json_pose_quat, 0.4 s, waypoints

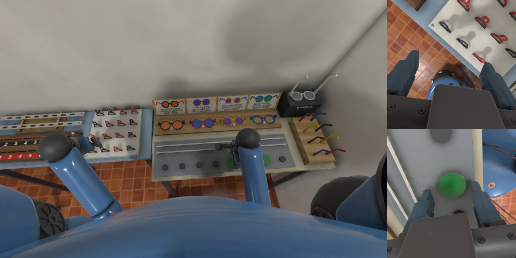R 332 -203 43, 0 0 -100, -100 -1 0, 57. L 369 399 156, 32 20 -93, 53 -85 0, 94. Base. Camera 94 -4 801, 47 -3 -88, -6 -100 0
{"right": {"position": [0.332, -0.203, 0.043], "rotation": [0.001, -0.710, 0.704, -0.001], "gripper": 0.057}, "left": {"position": [0.369, 0.399, 0.156], "rotation": [0.053, -0.943, -0.270, -0.186], "gripper": 0.094}, "base": [0.000, 0.000, 0.000]}

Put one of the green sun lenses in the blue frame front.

{"right": {"position": [0.330, -0.204, 0.021], "rotation": [0.000, -0.710, 0.705, 0.000]}, "left": {"position": [0.369, 0.399, 0.155]}}
